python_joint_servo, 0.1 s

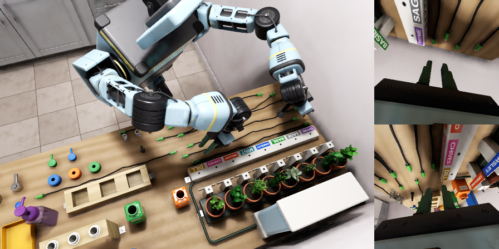R joints 146 8 -123 85 113 -102 -12, 502 -150 979, -14 -57 -81, 97 -26 2, 23. L joints 134 22 -113 68 72 -88 -73, 697 276 986, 35 53 -78, -87 50 -5, 23. Torso joints 385. Base. Camera 684 -471 1833, -31 36 -88, 73 68 2
right.servo_j([2.542, 0.142, -2.148, 1.479, 1.979, -1.782, -0.209])
right.gripper.move(0.023)
left.servo_j([2.344, 0.376, -1.977, 1.190, 1.249, -1.527, -1.266])
left.gripper.move(0.023)
torso.move(0.385)
base.move(0.000, 0.000, 0.000)

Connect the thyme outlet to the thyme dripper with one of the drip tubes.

right.servo_j([2.496, 0.085, -2.181, 1.395, 1.987, -1.844, -0.215])
left.servo_j([2.295, 0.349, -1.998, 1.093, 1.193, -1.437, -1.402])
